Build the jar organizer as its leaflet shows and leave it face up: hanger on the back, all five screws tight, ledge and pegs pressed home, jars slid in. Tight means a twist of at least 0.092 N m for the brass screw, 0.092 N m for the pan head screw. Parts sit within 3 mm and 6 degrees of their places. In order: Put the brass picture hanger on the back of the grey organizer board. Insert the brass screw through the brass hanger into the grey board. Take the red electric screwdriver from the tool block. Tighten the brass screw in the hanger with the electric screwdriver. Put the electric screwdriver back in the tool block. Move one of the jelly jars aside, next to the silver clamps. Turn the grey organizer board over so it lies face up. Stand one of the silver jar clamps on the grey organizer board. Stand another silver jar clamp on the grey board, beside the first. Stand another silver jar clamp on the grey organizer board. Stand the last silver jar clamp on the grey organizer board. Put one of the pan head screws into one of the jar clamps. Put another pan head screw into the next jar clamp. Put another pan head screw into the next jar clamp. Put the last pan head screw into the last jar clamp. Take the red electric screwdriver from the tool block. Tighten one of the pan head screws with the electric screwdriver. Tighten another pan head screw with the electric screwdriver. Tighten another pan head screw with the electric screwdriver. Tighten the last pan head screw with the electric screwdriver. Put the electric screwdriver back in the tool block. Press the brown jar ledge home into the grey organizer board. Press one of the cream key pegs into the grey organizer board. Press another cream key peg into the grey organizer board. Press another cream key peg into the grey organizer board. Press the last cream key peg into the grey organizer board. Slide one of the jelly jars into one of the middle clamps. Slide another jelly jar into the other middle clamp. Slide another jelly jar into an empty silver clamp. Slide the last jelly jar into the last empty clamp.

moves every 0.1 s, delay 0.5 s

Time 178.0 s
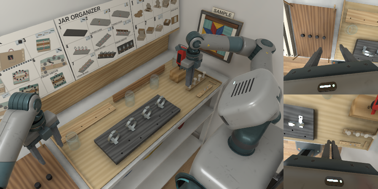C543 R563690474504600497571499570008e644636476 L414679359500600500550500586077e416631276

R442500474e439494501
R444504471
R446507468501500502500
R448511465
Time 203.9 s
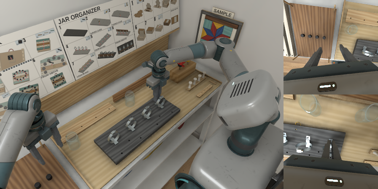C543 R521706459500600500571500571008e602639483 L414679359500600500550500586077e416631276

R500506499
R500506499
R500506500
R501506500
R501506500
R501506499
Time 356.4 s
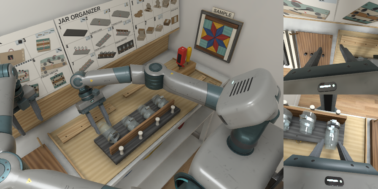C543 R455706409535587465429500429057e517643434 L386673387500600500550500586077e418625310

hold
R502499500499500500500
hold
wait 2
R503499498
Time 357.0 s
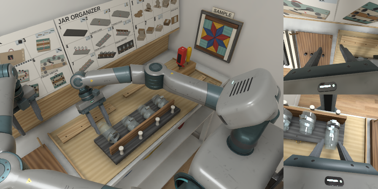C543 R455706408535587465429500429057e517643435 L386673387500600500550500586077e418625310

R504498497
R506498496501499501500
R506498495
R507499495
R507499495
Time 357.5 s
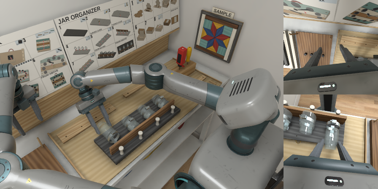C543 R455706409535587464429500429057e517643434 L386673387500600500550500586077e418625310

R507499495
R506498495
R506498495
R507498494
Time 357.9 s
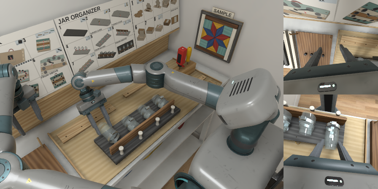C543 R456706407535587466430500429057e518643436 L386673387500600500550500586077e418625310

R507499495
R507499495
R506499495
R506499495
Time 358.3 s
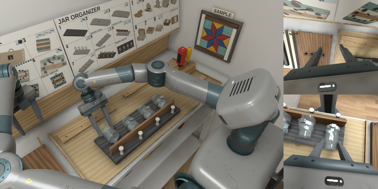C543 R458706405535587466430500429057e519643438 L386673387500600500550500586077e418625310

R506499495
R507498495
R507498494
R507498495
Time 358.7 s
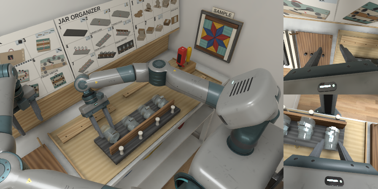C543 R459706404535587466430500429057e521643440 L386673387500600500550500586077e418625310

R506499495
R506499495
R507499495
R507499495
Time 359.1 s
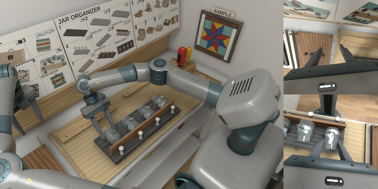C543 R461706402535587466430500429057e522643442 L386673387500600500550500586077e418625310

R506499495
hold
R501499500
hold
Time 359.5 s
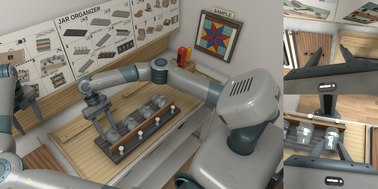C543 R463706400535587466430500429057e523643443 L386673387500600500550500586077e418625310

hold
hold
hold
hold
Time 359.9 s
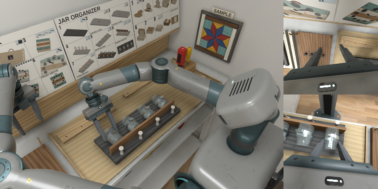C543 R464706399535587466430500429057e524643444 L386674387500600500550500586077e418625310

R502499499500500500517
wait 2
R501499500
R501497501
R500488502
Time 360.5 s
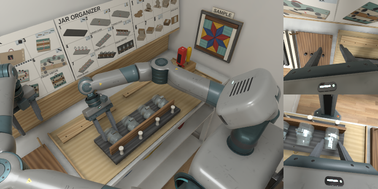C543 R464706399535587465430500429057e523643444 L386673387500600500550500586077e418625310

R498477503
R496465505501500501500
R496457506502500502500
R496451506505500505500
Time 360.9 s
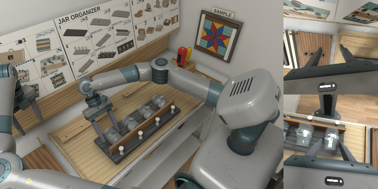C543 R464706399535587466430500429074e523643444 L386673387500600500550500586077e418625310

R497447505507500507536
R498446503508500508500
R499449503508500508500
R499459502507500507500
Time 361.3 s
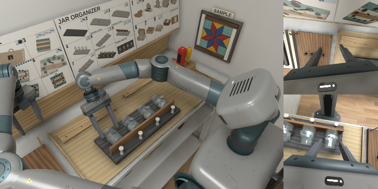C543 R463698400535587466430500429074e523639443 L386673387500600500550500586077e418625310

R500471502505500505500
R501484501
R501493501
hold
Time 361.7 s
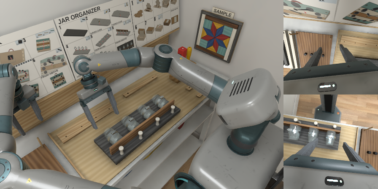C543 R461679402527593473430500429110e525626443 L386673387500600500550500586077e418625310

hold
hold
hold
hold
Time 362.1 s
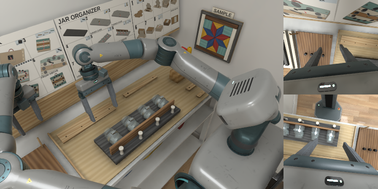C543 R460670403521595479430500429110e527617442 L386673387500600500550500586077e418625310

hold
hold
hold
hold
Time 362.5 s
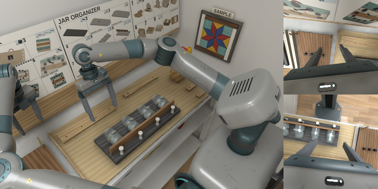C543 R460670403522595479430500429110e527616442 L386673387500600500550500586077e418625310

hold
hold
hold
hold
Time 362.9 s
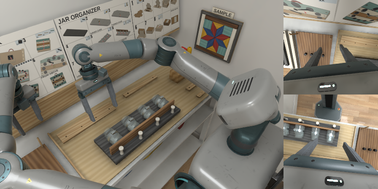C543 R460670403522595479430500429110e527616442 L386673387500600500550500586077e418625310

done
